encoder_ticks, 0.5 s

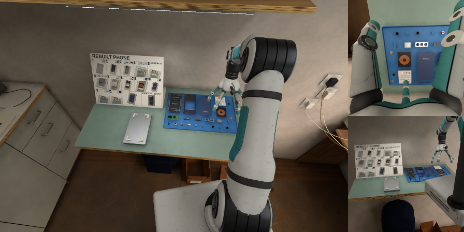R joints 21 43 83 -2 71 -40, 567 -200 130, -29 8 -95, 91 35 -24, 158, tips 0 -90 147, 113 -37 129, 53 73 147, -53 73 147, -113 -37 129. Torso joints 818. Base. Camera 17 173 817, 60 -10 -80, -17 -99 0
2285,2535,2996,2028,2856,1596,158,0,-90,147,113,-37,129,53,73,147,-53,73,147,-113,-37,129,818,0,0,2048

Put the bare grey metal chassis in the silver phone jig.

2193,2534,2997,2056,2858,1669,158,0,-90,147,113,-37,129,53,73,147,-53,73,147,-113,-37,129,818,0,0,2048
